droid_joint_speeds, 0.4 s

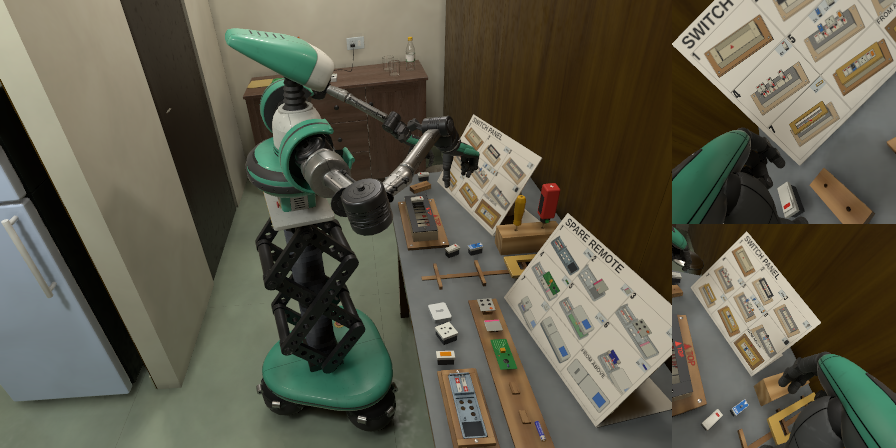R joints 121 87 -106 130 -94 63 -158, 412 -252 316, 1 0 -100, 91 41 1, 66, tips 16 6 125, 23 87 126, 6 87 126, -10 40 66, -21 39 60. L joints 89 63 -112 105 47 -38 57, 519 251 95, 2 0 -100, -99 17 -2, 39, tips 15 -10 124, 15 -84 125, 6 -44 75, -10 -40 66, -21 -39 60. Torso joints 324. Base. Camera -162 -1321 993, 16 81 -56, 96 -26 -10

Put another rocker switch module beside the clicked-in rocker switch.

[0.00, 0.00, 0.00, 0.00, 0.00, 0.00, 0.00, 0.31, 0.000, 0.000, 0.000, 0.000, 0.000, 0.000, 0.000, 0.000, 0.000, 0.000, 0.000, 0.000, 0.000, 0.000, 0.000, -0.06, -0.04, -0.01, -0.27, 0.16, 0.15, -0.20, 0.59, 0.000, 0.000, 0.000, 0.000, 0.000, 0.000, 0.000, 0.000, 0.000, 0.000, 0.000, 0.000, 0.000, 0.000, 0.000, 0.000, 0.000, 0.000, 0.000]
